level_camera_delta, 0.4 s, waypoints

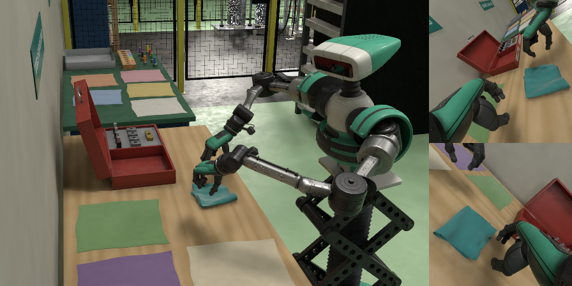R 25 868 1724, -6 100 -1, -91 -6 -42, 40, tips 15 19 124, 24 74 125, 6 74 125, -10 40 66, -22 39 59. L -6 821 1464, -15 98 15, 70 21 -69, 31, tips 15 -24 124, 24 -70 125, 6 -70 125, -10 -40 66, -21 -39 60. Base. Camera 951, 1 41 91, 100 -2 0

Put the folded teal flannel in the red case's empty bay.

R479498445502513494504t500498500i500502500m500502500r500501499l500500499 L493486449495453488500t500500500i500500500m500500500r500500500l500500500 B500500500
